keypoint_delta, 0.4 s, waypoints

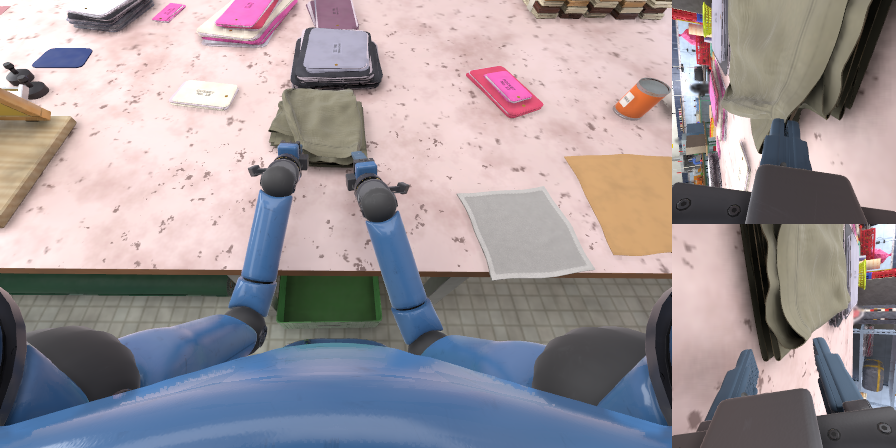R 59 581 518, -13 45 88, -7 -89 45, 55. L -112 582 582, 6 44 89, -3 90 -44, 2. Base. Head 0 60. Camera 651, 0 87 50, 100 0 0

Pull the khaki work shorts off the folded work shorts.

L523500485501495503500503499 B500500500 E499500
